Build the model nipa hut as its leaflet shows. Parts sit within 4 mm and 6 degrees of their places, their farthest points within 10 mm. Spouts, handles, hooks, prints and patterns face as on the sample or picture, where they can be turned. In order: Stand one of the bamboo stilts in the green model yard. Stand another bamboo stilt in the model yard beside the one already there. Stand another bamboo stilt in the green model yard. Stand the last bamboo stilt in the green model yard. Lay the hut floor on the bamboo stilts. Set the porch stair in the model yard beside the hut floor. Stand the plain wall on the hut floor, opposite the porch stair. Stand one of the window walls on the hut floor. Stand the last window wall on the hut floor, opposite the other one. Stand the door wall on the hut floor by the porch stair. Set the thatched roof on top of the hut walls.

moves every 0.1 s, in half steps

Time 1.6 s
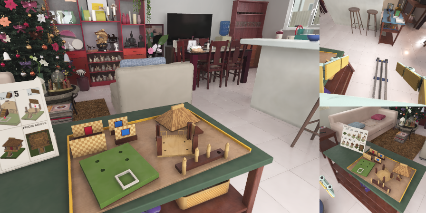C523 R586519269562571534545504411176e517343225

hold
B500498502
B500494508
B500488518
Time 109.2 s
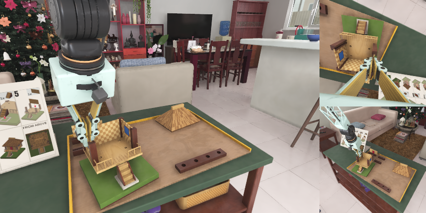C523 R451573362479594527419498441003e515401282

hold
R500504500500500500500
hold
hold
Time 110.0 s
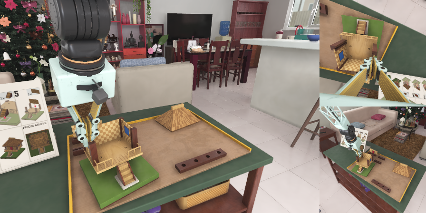C523 R451573362479594527419499441003e515401282

hold
R500500500500500500513
hold
hold
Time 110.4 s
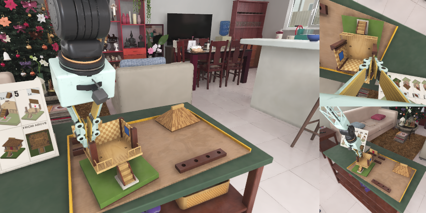C523 R451573362479594527419499441013e515401282

hold
hold
hold
R500492500500500500504
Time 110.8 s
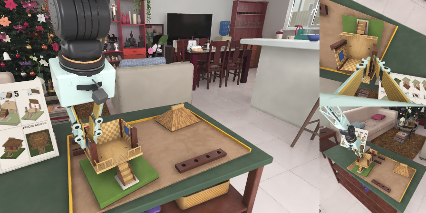C523 R451573362479594527419499441022e515401282

R500480500
R500454500
R498438504500498500500
R492444521498486498500
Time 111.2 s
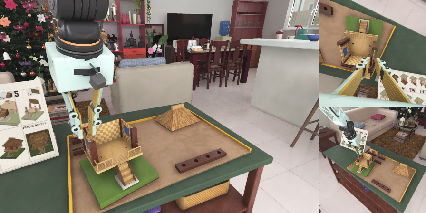C523 R451563363478594527420499440023e518398278

R483468539498474494500
R478488550496466494500
R478494550498464496500
R480500554498462496500
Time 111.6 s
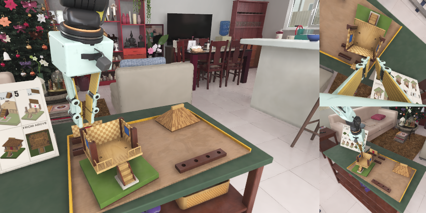C523 R447561373477595519437500423023e518401284

R476502554498462498500
R471502567498454498500
R466502581498444500500
R461504591498436502500
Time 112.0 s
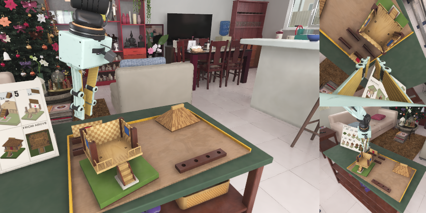C523 R441561387475596507468499405023e515410297

R460502598500432504500
R460510598500432506500
R461520593501436510500
R465534585501440512500
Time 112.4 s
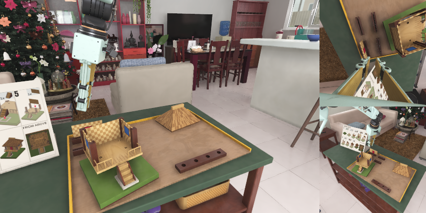C523 R433563406472596493515497401023e511430316

R468552575503448512500
R471572563503458512500
R481576540503476510500
R491568519503490508500
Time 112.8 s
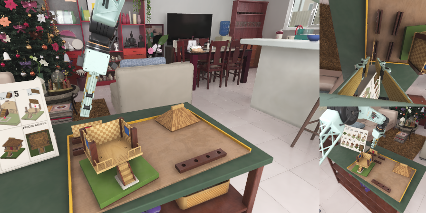C523 R429576417470594485540498408023e506452332

R498542502
R500524502
hold
R500504500
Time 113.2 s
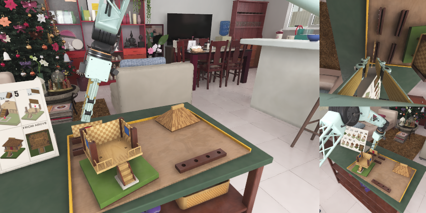C523 R428581417469594486540499408023e506455334

hold
R500500500
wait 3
R500504500
R500510500500498500500
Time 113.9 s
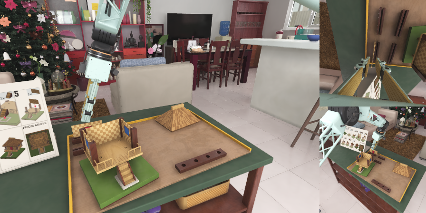C523 R428581417468594486540500408023e506454333

R500524500
R500536500
R500542500
R500538500
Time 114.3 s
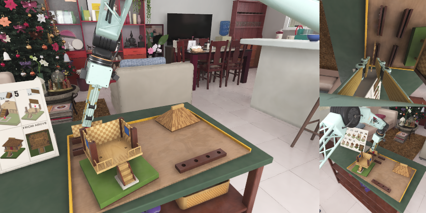C523 R428586417469594486541500409023e505458335

R500526500502500500500
R500516500
hold
hold
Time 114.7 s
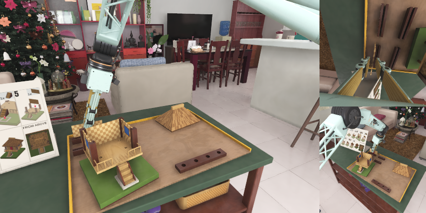C523 R428591417469594486541500409023e505459336

hold
R500500500500500500477
hold
hold
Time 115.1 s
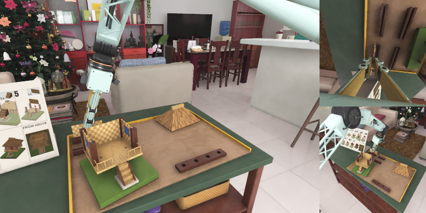C523 R428591417469594486541500409004e505459336

hold
hold
hold
hold
hold
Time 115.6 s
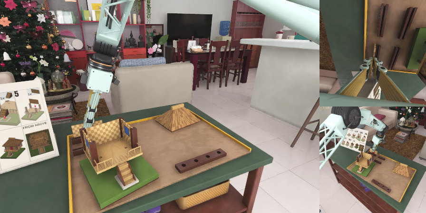C523 R428591417469594486541500409003e505459336

R500492500
R500480500
R502454500
R504430496
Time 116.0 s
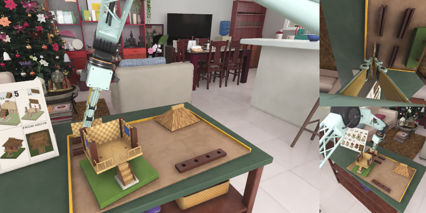C523 R429588417469594486541500409003e506457335

R515410481500498500500
R527404464500496498500
R547400440498492498500
R564400423498490498500
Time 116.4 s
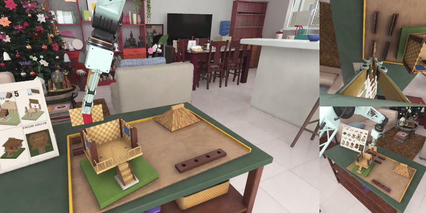C523 R434568410469594487543502410003e511440326

R573406410496488498500
R575414408496488496500
R575440406494488496500
R573464406494486496500
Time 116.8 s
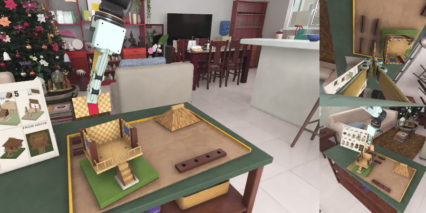C523 R449551392469594486549503413003e522418310

R573486406494486496500
R573496408496488496500
R573500412496488496500
R568502418496488496500
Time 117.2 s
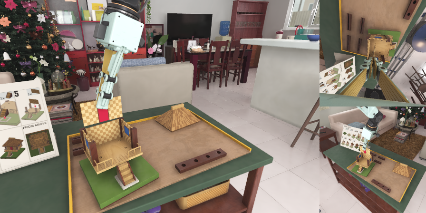C523 R464549373470594483555503417003e531405298

R549506438
R531514461496494496500
R515518483
R504518496
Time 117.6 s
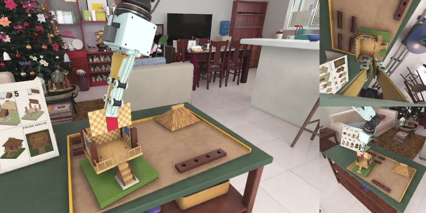C523 R471551364472594481559501419003e534401294

hold
R500506500
hold
R500500500
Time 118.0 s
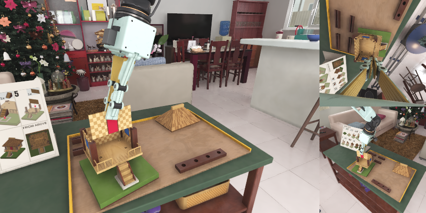C523 R471553363472594480559500419003e534402295

hold
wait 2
R500502500
R500504500
R500508500500498498500
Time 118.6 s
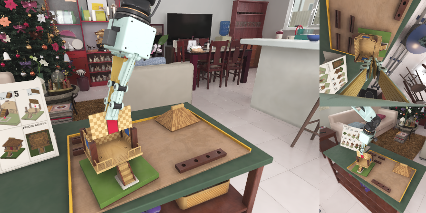C523 R471553364472594480559500419003e534402295

R500510500
R500510500
R500510500
R500508500
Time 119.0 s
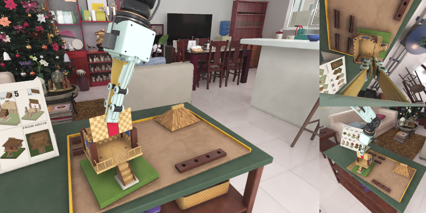C523 R471555364473594480560500420003e533403296

R500510500
R500508500
R500508500
R500506500
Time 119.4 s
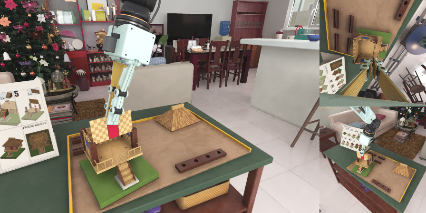C523 R471557364473594479560499420003e532404297

hold
hold
hold
R500502500
R500508500
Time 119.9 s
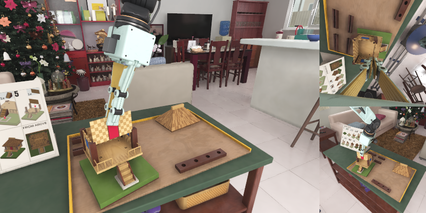C523 R471557364473594480560500420003e532404297

R500520500
R500530500
R500536500
R500536500
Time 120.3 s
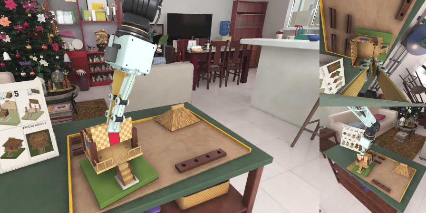C523 R471564363473594479560499420003e531406300

R500538500
R500538500502502500500
R500536500
R500532500
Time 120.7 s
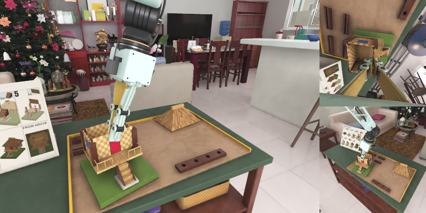C523 R471571364473594480559500419003e530409303

R500522500
R500512500
hold
hold
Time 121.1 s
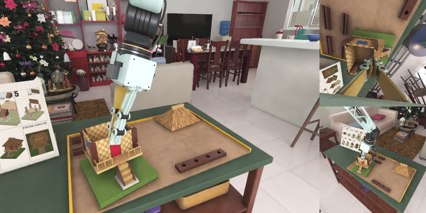C523 R471573363472594480559500419003e529410304

R500502500500500500513
hold
hold
hold
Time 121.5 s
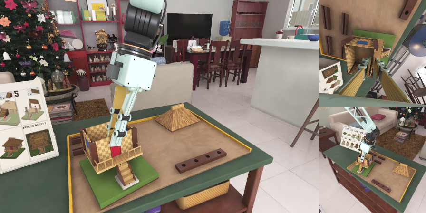C523 R471574364472594480559500419015e529411305

hold
hold
hold
hold
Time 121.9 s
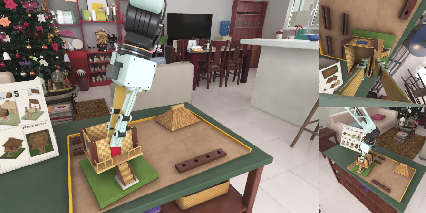C523 R471574363472594480559500419019e529411305

R500490500500500500514
R500478500
R500454500
R502438504500500498500
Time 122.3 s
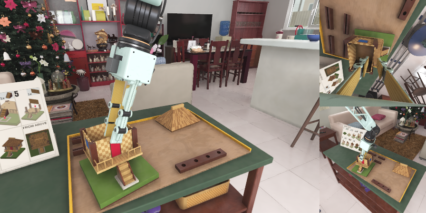C523 R471567364472594480559500419033e530408302

R511442517502500496500
R521464534504500494500
R535486559505500492500
R549496580507500489500
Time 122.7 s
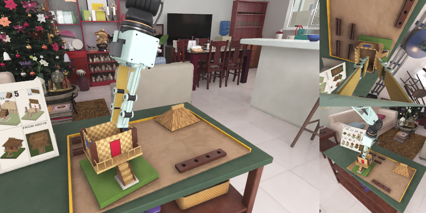C523 R476560372477596483559500419033e533406300

R558502594509500487500
R558502596509502485500
R558502598511502483500
R558502598513502483500
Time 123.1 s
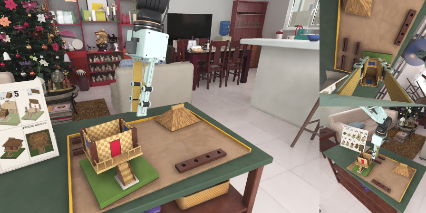C523 R487561389485598487558499419033e535412308

R560502598515500485500
R560502598515500485500
R560502598513502483500
R556502598513502483500
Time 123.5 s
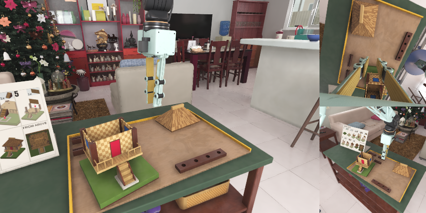C523 R499560409495600494558499418033e537418316

R558502598515502483500
R560502598515500485500
R558500598515500485500
R558502600515502483500
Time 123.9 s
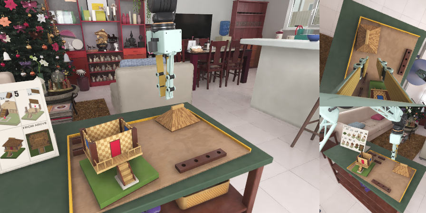C523 R513560431506600502557498418033e538426325

R558504598515502483500
R558510596515500485500
R549528580513500487500
R537546563511500489500
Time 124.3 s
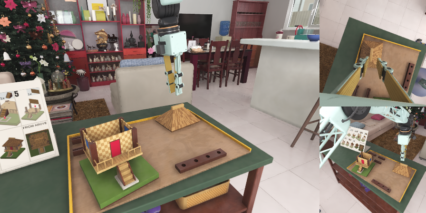C523 R523564449515599508556499417033e539437334

R521558538509500491500
R509556517
R500540504
R500524500
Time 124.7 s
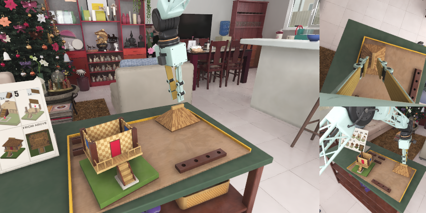C523 R525574453517598511556499417033e539443339

R500510498
hold
hold
hold
hold
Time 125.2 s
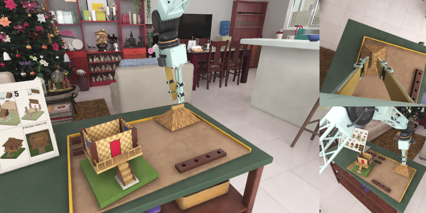C523 R525574452517598512556500417033e538443339

R500506498
R500512498
R498526498
R498534498
